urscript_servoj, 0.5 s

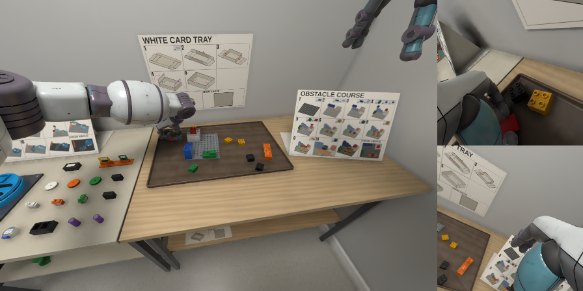R joints 134 63 -55 119 -94 106 -129, 600 -296 468, 0 0 -100, 100 0 0, 119, tips 21 -14 152, 30 130 154, 6 130 155. L joints 128 34 -114 85 68 -94 131, 848 276 6, 0 0 -100, -19 -98 0, 16, tips 24 -32 133, 26 -83 135, 8 -54 93. Torso joints 347. Base. Head 2 41. Camera 245 3 505, 75 2 -66, 3 -100 0
servoj([2.3462, 1.1066, -0.9596, 2.0688, -1.6461, 1.8441, -2.2503]) # right
rq_move(0) # right
set_thumb([0.021, -0.014, 0.152]) # right
set_index([0.030, 0.130, 0.154]) # right
set_middle([0.006, 0.130, 0.155]) # right
servoj([2.2424, 0.5954, -1.9877, 1.4752, 1.1901, -1.6387, 2.2914]) # left
rq_move(221) # left
set_thumb([0.024, -0.032, 0.133]) # left
set_index([0.026, -0.083, 0.135]) # left
set_middle([0.008, -0.054, 0.093]) # left
set_torso([0.347])
set_base([0.000, 0.000, 0.0000])
set_head([0.0315, 0.7202])

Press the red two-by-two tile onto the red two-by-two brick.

rq_move(255) # left
set_thumb([0.025, -0.040, 0.131]) # left
set_index([0.027, -0.072, 0.132]) # left
set_middle([0.008, -0.053, 0.089]) # left
set_base([0.000, 0.000, -0.0003])
